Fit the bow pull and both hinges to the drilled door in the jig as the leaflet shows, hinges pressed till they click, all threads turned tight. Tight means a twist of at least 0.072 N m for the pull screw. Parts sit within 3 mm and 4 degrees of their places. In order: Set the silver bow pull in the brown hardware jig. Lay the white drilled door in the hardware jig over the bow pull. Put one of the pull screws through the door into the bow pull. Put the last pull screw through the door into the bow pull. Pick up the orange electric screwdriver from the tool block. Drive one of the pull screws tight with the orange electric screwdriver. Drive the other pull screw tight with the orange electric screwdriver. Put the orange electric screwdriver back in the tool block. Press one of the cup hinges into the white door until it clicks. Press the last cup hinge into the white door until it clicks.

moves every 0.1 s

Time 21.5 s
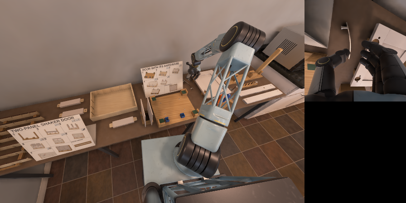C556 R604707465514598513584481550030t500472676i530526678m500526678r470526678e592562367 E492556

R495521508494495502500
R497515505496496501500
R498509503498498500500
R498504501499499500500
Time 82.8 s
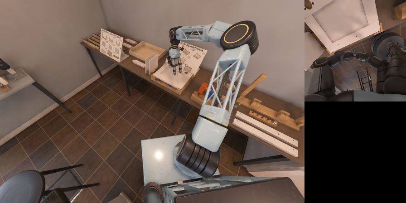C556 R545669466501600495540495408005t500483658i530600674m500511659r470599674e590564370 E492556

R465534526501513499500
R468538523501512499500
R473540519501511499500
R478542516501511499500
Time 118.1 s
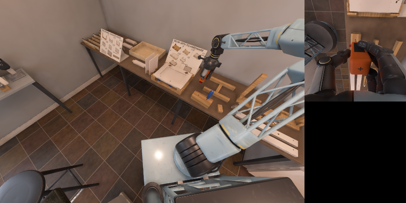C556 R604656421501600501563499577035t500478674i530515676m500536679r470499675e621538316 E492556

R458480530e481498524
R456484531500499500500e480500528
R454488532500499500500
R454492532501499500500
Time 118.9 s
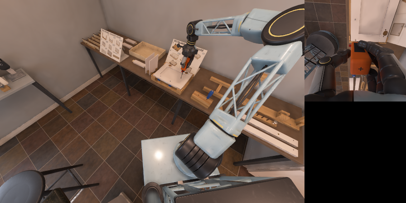C556 R570650446501600502562498579035t500478674i530515676m500536679r470500675e606543341 E492556

R455501532e474513534
R454503532501499500500e472514534
R454505532
R455508532502499499500
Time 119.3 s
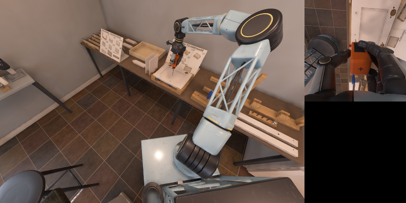C556 R549652461501600502561498580035t500478674i530515676m500536679r470500675e595550356 E492556

R456510531
R456514530502499500500
R459519529m500469489
R464523526501499500500
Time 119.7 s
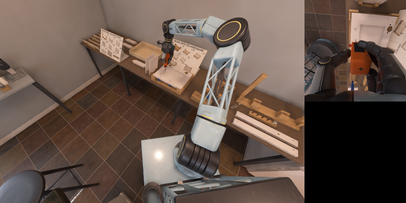C556 R531659474501600503560497580035t500478674i530515676m500536679r470500675e583561370 E492556

R471525520501499500500
R479524514
R489517508502499500500
R495511503
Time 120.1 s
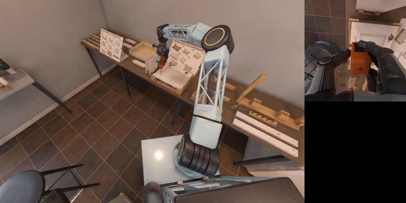C556 R524668479501600503558496581035t500478674i530515676m500536679r470500675e576570378 E492556

R499504501i500493498m500468489r500499500
hold
hold
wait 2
R500500500
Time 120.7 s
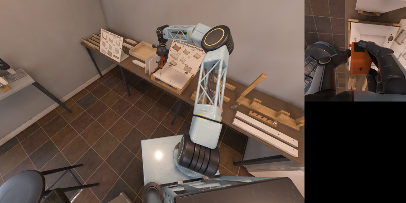C556 R524669480501600504558496581035t500478674i530516677m500536679r470501676e576570379 E492556

R500502499
R500504498
R500506498
R500506499
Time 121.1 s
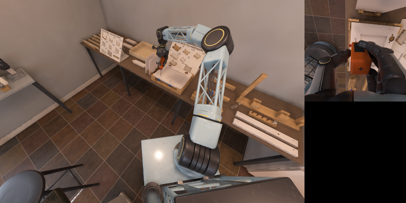C556 R523671479501600504558496581035t500478674i530516677m500536679r470501676e576571379 E492556

R500506499
R500505499e497500501
R501505500
R500504500r500500501
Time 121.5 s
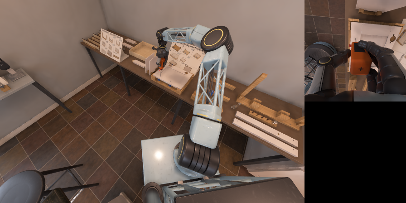C556 R524673480501600504558496581035t500478674i530516677m500536679r470501676e576571379 E492556

R500505500
hold
R500505500m500467488r500498499
hold
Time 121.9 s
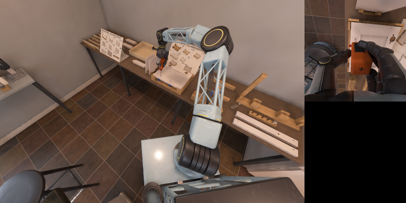C556 R524673480501600505558495581035t500479674i530516677m500537678r470501677e576571379 E492556

hold
R500505500
hold
hold
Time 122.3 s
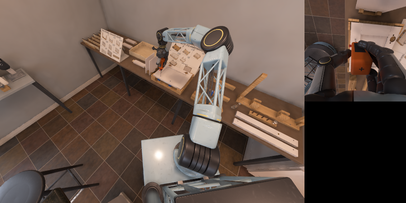C556 R523673480501600505558496581035t500479674i530516677m500537678r470501676e576571379 E492556

hold
R500505499
hold
R500505500
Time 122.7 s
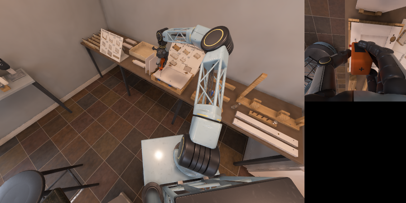C556 R523673479501600505558495581035t500479674i530516676m500537678r470501676e576571379 E492556

hold
hold
hold
hold
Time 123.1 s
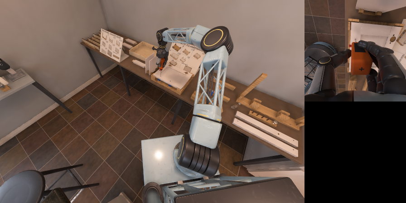C556 R523673480501600505558496581035t500479674i530516676m500537678r470501676e576571379 E492556

hold
hold
hold
R500505500
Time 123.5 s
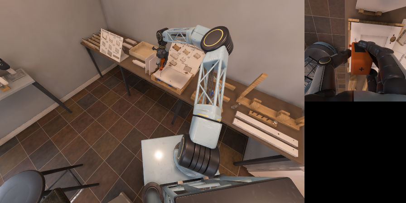C556 R523673480501600505558496581035t500479674i530516676m500537678r470501676e576571379 E492556

hold
hold
hold
Rt500525488i500494498
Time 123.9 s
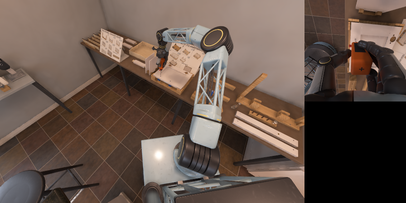C556 R523673480501600505558496581035t500479674i530516676m500537678r470501676e576571380 E492556

hold
hold
hold
R500505499
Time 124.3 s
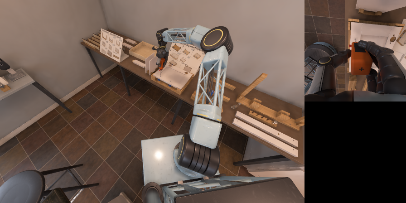C556 R523674480501600505558496581035t500479674i530516676m500537678r470501676e576572379 E492556

Rm500466487
hold
hold
hold
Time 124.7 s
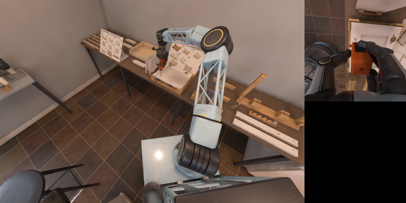C556 R523674479501600505558496581035t500479674i530516676m500537678r470501676e576571379 E492556

hold
hold
hold
R501504500
